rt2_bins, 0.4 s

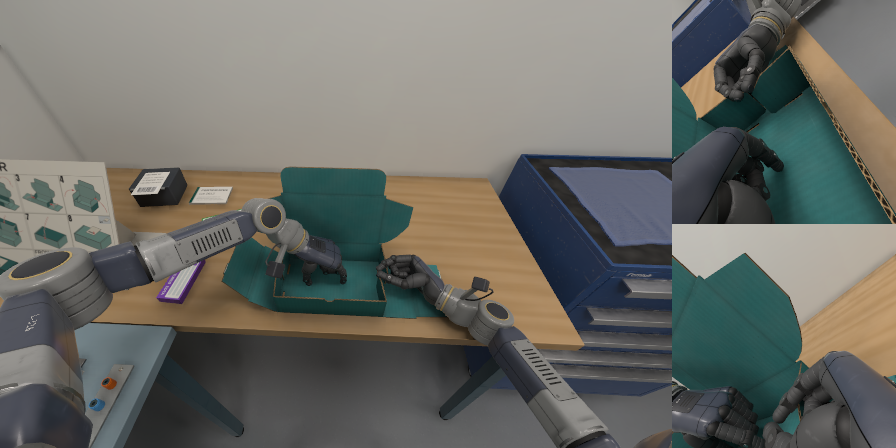R 487 -106 63, 3 100 -7, 100 -3 5, 0, tips 21 38 121, 18 54 122, 6 44 65, -10 41 58, -22 41 53. L 494 24 17, 1 1 -100, -4 100 1, 43, tips 14 -9 125, 14 -90 126, 6 -44 73, -10 -40 65, -22 -40 58. Base. Camera 108 -1 587, 72 0 -70, -1 -100 0

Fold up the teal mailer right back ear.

0 128 128 128 128 128 128 217 128 127 128 128 129 128 128 127 131 128 128 131 128 128 130 128 128 128 128 128 128 112 128 128 128 128 128 128 128 128 128 128 128 128 128 128 128 128 128 128
